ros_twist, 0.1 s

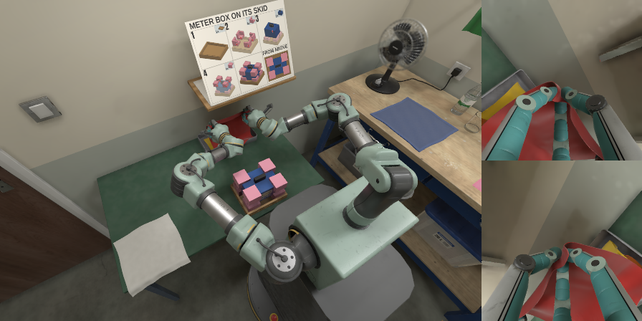R 734 -95 197, 95 0 -30, -30 0 -95, 0, tips 0 -9 148, 5 6 148, -6 5 149. L 734 99 200, 95 0 -31, 31 0 95, 2, tips 0 7 148, 7 -6 148, -8 -7 149. Base. Camera -20 374 993, 51 -30 -81, -51 -86 0

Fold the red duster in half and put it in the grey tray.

right_twist: {linear: {x: 0.003, y: 0.001, z: -0.007}, angular: {x: 0.00, y: 0.00, z: 0.00}}
right_gripper: {position: 0.000}
right_thumb: {thumb_x: 0.000, thumb_y: 0.000, thumb_z: 0.000}
right_index: {index_x: 0.000, index_y: 0.000, index_z: 0.000}
right_middle: {middle_x: 0.000, middle_y: 0.000, middle_z: 0.000}
left_twist: {linear: {x: 0.005, y: 0.000, z: 0.004}, angular: {x: 0.00, y: 0.00, z: 0.00}}
left_gripper: {position: 0.000}
left_thumb: {thumb_x: 0.000, thumb_y: 0.000, thumb_z: 0.000}
left_index: {index_x: 0.000, index_y: 0.000, index_z: 0.000}
left_middle: {middle_x: 0.000, middle_y: 0.000, middle_z: 0.000}
cmd_vel: {linear: {x: 0.000, y: 0.000}, angular: {z: 0.00}}
